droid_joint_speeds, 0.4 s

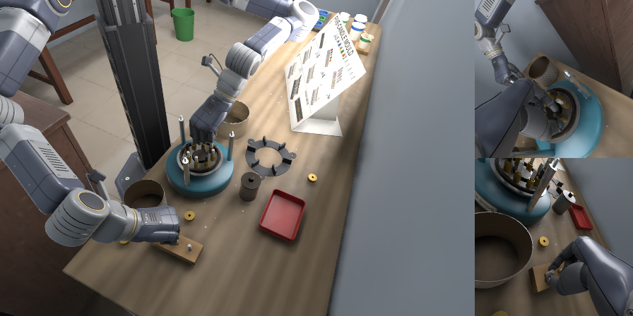R joints 36 66 -78 51 100 -72 -76, 576 -182 46, 0 0 -100, 13 99 0, 0, tips 16 37 124, 16 57 126, 6 44 69, -10 41 62, -22 40 55. L joints 42 73 -98 106 81 -52 -16, 402 22 109, 0 0 -100, -21 98 0, 7, tips 15 -31 125, 16 -62 125, 6 -44 75, -10 -40 66, -21 -39 60. Torso joints 588. Base. Camera 847 -221 649, -48 41 -77, 55 83 10

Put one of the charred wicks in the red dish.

[0.00, 0.00, 0.00, 0.00, 0.00, 0.00, 0.00, 1.00, -0.003, -0.003, 0.000, 0.000, 0.000, 0.000, 0.000, 0.000, 0.000, 0.000, 0.000, 0.000, 0.000, 0.000, 0.000, 0.00, 0.00, 0.00, 0.00, 0.00, 0.00, 0.00, 1.00, -0.001, -0.023, -0.001, 0.002, 0.018, 0.002, 0.000, 0.000, 0.000, 0.000, 0.000, 0.000, 0.000, 0.000, 0.000, 0.000, 0.000, 0.000, 0.000]
